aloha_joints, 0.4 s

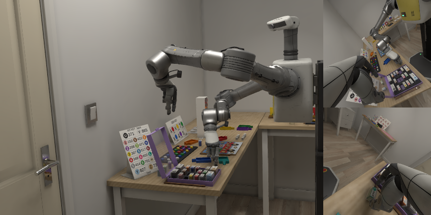R joints 63 25 -83 117 65 -51 -4, 401 133 49, 0 0 -100, -29 96 0, 29, tips 13 19 134, 16 82 135, 7 47 80, -11 43 71. L joints 72 95 -58 107 136 -75 -58, 523 391 347, 1 0 -100, -8 100 0, 29, tips 14 -20 134, 17 -82 136, 7 -47 80, -11 -43 71. Torso joints 744. Base. Camera -16 1855 609, 37 -92 -16, -93 -36 -6
[1.261, 1.665, -1.012, 1.864, 2.382, -1.308, -1.004, 0.28, 0.014, -0.020, 0.134, 0.017, -0.082, 0.136, 0.007, -0.047, 0.080, -0.011, -0.043, 0.071, 1.093, 0.445, -1.445, 2.043, 1.133, -0.884, -0.076, 0.28, 0.013, 0.019, 0.134, 0.016, 0.082, 0.135, 0.007, 0.047, 0.080, -0.011, 0.043, 0.071, 0.744, 0.000, 0.000, 0.000]

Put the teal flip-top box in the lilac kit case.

[1.261, 1.664, -1.012, 1.864, 2.382, -1.308, -1.004, 0.28, 0.013, -0.019, 0.134, 0.017, -0.082, 0.135, 0.007, -0.047, 0.080, -0.011, -0.043, 0.072, 1.073, 0.438, -1.460, 2.022, 1.115, -0.870, -0.091, 0.28, 0.013, 0.019, 0.134, 0.016, 0.082, 0.135, 0.007, 0.047, 0.080, -0.011, 0.044, 0.071, 0.744, 0.000, 0.000, 0.000]
